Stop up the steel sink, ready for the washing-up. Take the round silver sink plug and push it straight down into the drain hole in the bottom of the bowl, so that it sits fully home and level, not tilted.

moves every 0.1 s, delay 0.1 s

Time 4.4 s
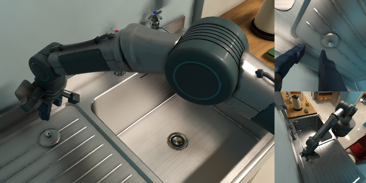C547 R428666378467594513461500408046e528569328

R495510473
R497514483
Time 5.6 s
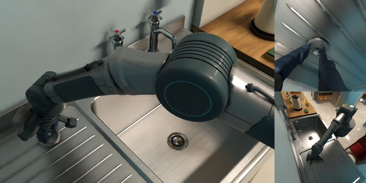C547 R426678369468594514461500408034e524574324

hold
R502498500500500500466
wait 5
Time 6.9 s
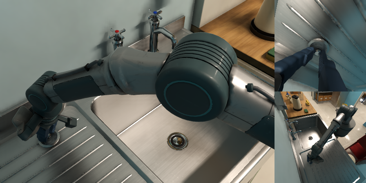C547 R426678369468594514461500408019e524574324

R505473501
R512467502
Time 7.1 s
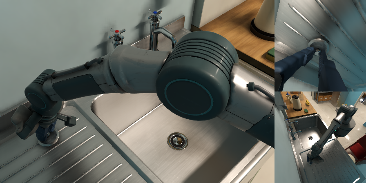C547 R426676369468594514461500408019e525572324

R526464507
R541468511
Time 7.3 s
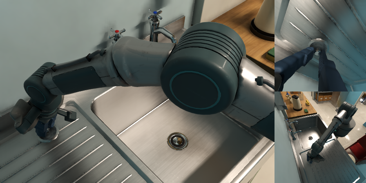C547 R428670369468594514461500408019e527567324

R551476514
R555485515
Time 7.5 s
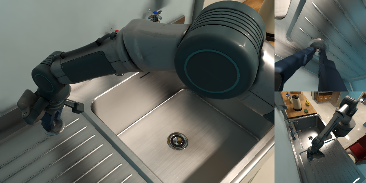C547 R436663371467593514461500408019e532558324

R556493515
R557497515
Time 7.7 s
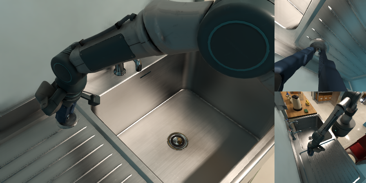C547 R446660374467593514461500408019e539550325

R558498516
R558498516
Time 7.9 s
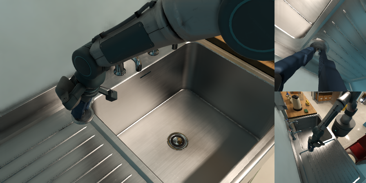C547 R458660378467593514461500408019e545544327

R557499516
R557499515
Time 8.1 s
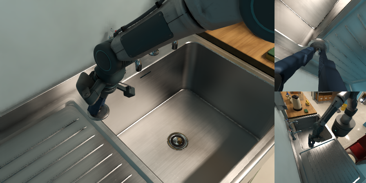C547 R469659381467593514461500408019e551539328

R557499515
R557498516
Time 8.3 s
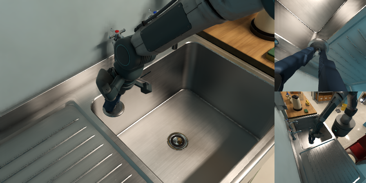C547 R481660384467593514461500408019e556535330

R557499516
R557500516
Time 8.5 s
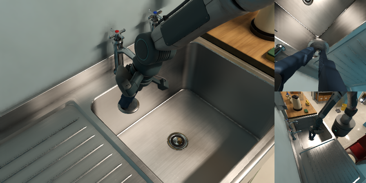C547 R492660387467593514461500408019e562532331

R556503515
R555507515
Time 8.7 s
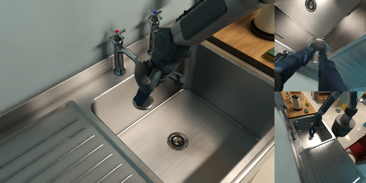C547 R506660392467593514461500408019e571529334

R552516516
R548524516
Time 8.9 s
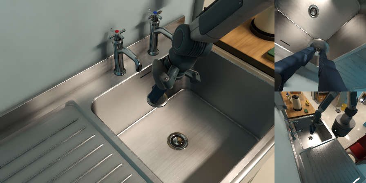C547 R515661394467594514461500408019e573529335

R542535515
R535541515
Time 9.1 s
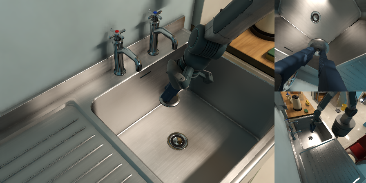C547 R527668398467594513461500408019e577532343

R527548512
R520551511
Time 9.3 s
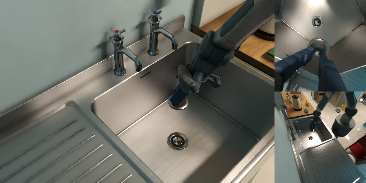C547 R532674401467594513461499408019e578534346

R514554509
R509554509
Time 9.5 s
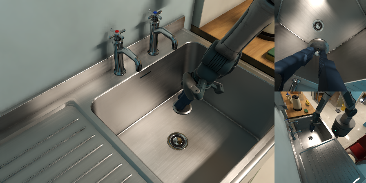C547 R537688404468594513461499408019e577545357

R506555508
R503554507
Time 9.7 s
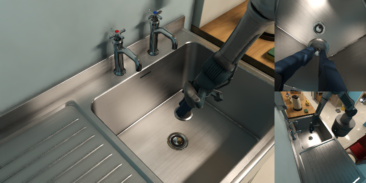C547 R539700406468594513461499408019e575555364

R501548506
R501540505
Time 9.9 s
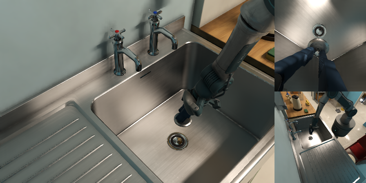C547 R539708407468594513461499408019e574560366

R501530504
R501523502
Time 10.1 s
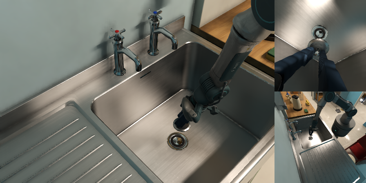C547 R539717409468594513461500408019e573567370

R500514501
R500508500
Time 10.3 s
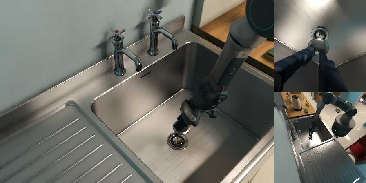C547 R540723409468594513461500408019e573572372

R500503500
hold
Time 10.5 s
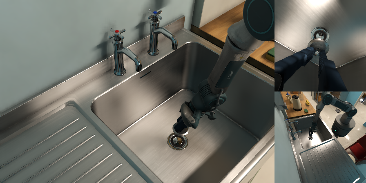C547 R540725410468594513461500408019e573574373

hold
hold
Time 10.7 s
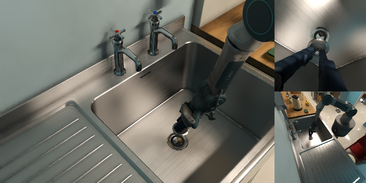C547 R540725410468594514461500408019e573575373

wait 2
R499499497
R498499497
hold
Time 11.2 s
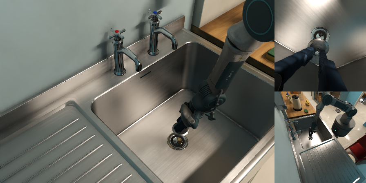C547 R539725410468594514461500408019e572575373

R500499498
hold
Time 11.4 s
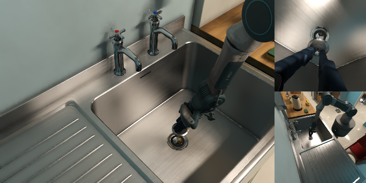C547 R539725410468594514461500408019e572575373

hold
R500504499
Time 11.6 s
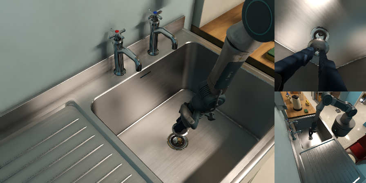C547 R539725410468594514461500408019e572575373

R499511500
R499519500
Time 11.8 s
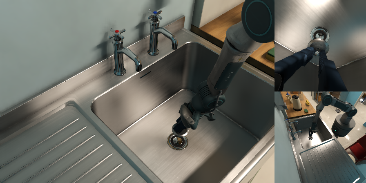C547 R539727410468594513461500408019e572575373

R498524502
R499528501
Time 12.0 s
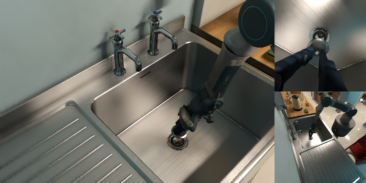C547 R539731410468594513461500408019e572579374

R498528502
R499525501
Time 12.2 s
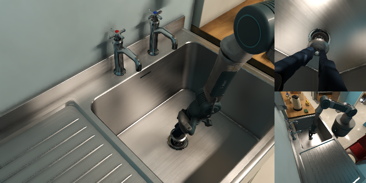C547 R538739411468594513461500408019e571588376

R500521500
R500516499
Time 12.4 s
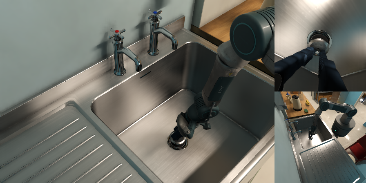C547 R538743411468594513461500408019e570590376

R500512499
R500509498
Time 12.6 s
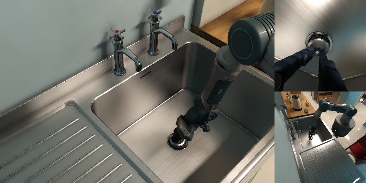C547 R538746411468594513461500408019e570594377

R500506499
R500504499
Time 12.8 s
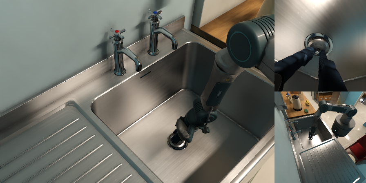C547 R538748411468594514461500408019e570596377

R501504498
R501504498
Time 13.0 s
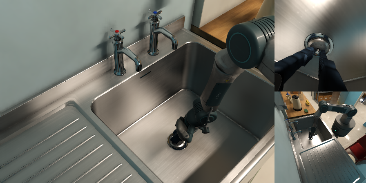C547 R538749411468594514461500408019e570597377

R501505498
hold
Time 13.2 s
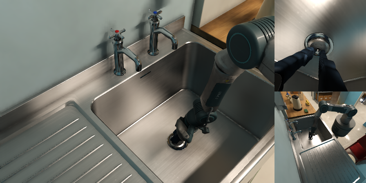C547 R538749411468594514461500408019e570597377

hold
R501503498
R501500498500499500515
hold
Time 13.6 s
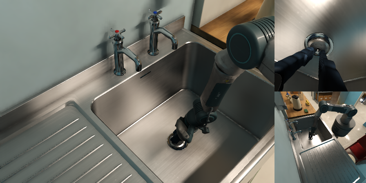C547 R538749411468594514461500408019e570597377

hold
hold
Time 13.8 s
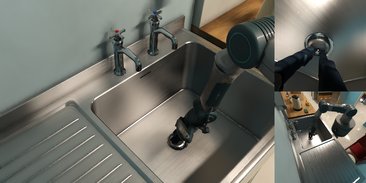C547 R538749411468594514462500407023e570597377

R501499498500500500512
R500496497
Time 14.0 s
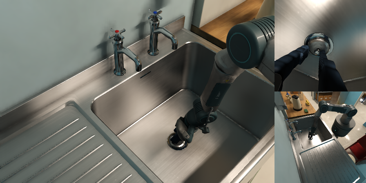C547 R538749411467594514462500407034e570597377

R500491496
R499482496
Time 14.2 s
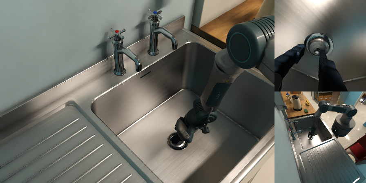C547 R538748411468594513462500407046e570597377

R499474496
R500465495
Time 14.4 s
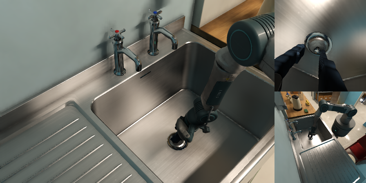C547 R538745411467594514462500408046e570594377

R502457495
R504449495
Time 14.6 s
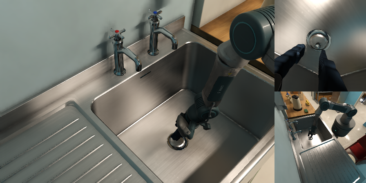C547 R538739410467594514462500408046e570588376

R507445494
R509444493
